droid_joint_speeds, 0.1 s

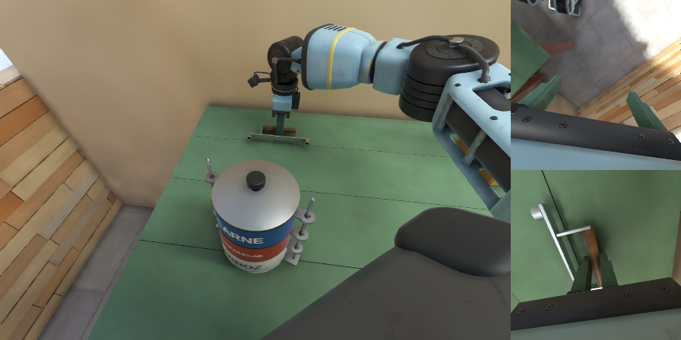R joints 128 38 -108 57 -78 80 -35, 655 -371 28, 0 1 -100, 79 -61 -1, 15. L joints 38 111 28 123 -53 103 -138, 327 377 288, 0 0 -100, 0 100 0, 110. Torso joints 318. Base. Head -29 47. Camera 211 -39 438, 59 -33 -74, -49 -87 0

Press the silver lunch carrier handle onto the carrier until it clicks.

[0.10, 0.09, 0.11, 0.05, 0.28, 0.29, 0.56, 1.00, 0.01, 0.00, 0.00, 0.00, 0.00, 0.00, 0.00, 0.00, 0.000, 0.000, 0.000, 0.00, 0.00, 0.00]
